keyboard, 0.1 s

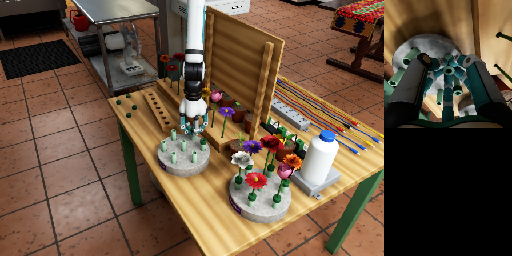R 10 691 876, 0 100 -1, 77 0 -64, 17, tips 0 -15 145, 15 -5 146, 9 15 146, -10 14 146, -14 -5 146. Base. Camera 1578, 1 61 79, 100 -1 0

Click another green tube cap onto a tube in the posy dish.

> r6 s2 x15
